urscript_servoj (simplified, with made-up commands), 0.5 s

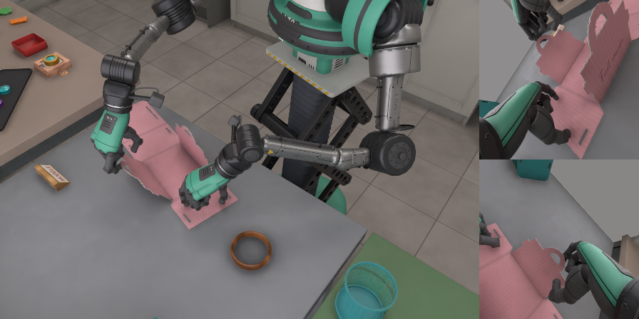R joints 72 11 -65 64 52 -76 25, 596 0 88, -20 -8 -98, 91 36 -22, 22, tips 16 21 107, 16 73 108, 6 44 75, -10 40 66, -21 39 59. L joints 20 32 -23 108 38 -72 0, 492 160 15, 0 0 -100, -87 49 0, 45, tips 12 -6 123, 15 -89 123, 6 -43 74, -10 -40 67, -21 -39 59. Torso joints 328. Base. Camera 754 658 762, -40 -55 -73, -80 60 0
right: servoj([1.2522, 0.1960, -1.1288, 1.1132, 0.9103, -1.3260, 0.4282])
right: rq_move(196)
right: set_thumb([0.016, 0.021, 0.107])
right: set_index([0.016, 0.073, 0.108])
right: set_middle([0.006, 0.044, 0.075])
right: set_ring([-0.010, 0.040, 0.066])
right: set_little([-0.021, 0.039, 0.059])
left: servoj([0.3496, 0.5621, -0.3937, 1.8841, 0.6579, -1.2589, 0.0086])
left: rq_move(135)
left: set_thumb([0.012, -0.006, 0.123])
left: set_index([0.015, -0.089, 0.123])
left: set_middle([0.006, -0.043, 0.074])
left: set_ring([-0.010, -0.040, 0.067])
left: set_little([-0.021, -0.039, 0.059])
set_torso([0.328])
set_base([0.000, 0.000, 0.0000])

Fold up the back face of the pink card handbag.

right: servoj([1.1487, 0.4448, -1.1156, 1.6245, 0.9543, -1.3564, 0.4166])
right: set_index([0.017, 0.073, 0.108])
right: set_little([-0.021, 0.040, 0.059])
left: servoj([0.3228, 0.5642, -0.3912, 1.8739, 0.6554, -1.2201, -0.0026])
left: rq_move(141)
left: set_thumb([0.013, -0.007, 0.124])
left: set_index([0.015, -0.087, 0.123])
left: set_ring([-0.011, -0.040, 0.066])
